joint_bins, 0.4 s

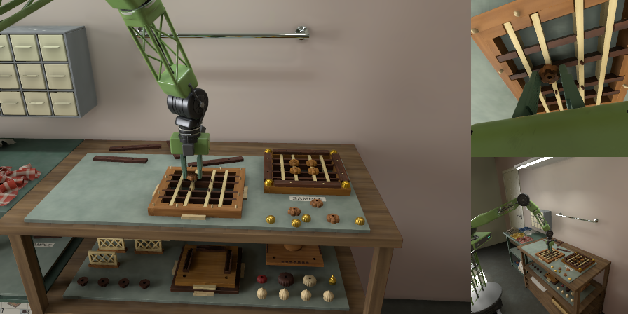R joints -9 62 90 0 28 -33, 936 136 51, 0 0 -100, 66 -75 0, 34. Torso joints 816. Base. Camera 274 -727 625, 63 65 -42, 71 -70 -1

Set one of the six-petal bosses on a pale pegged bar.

128 133 126 128 125 129 0 128 128 128 128
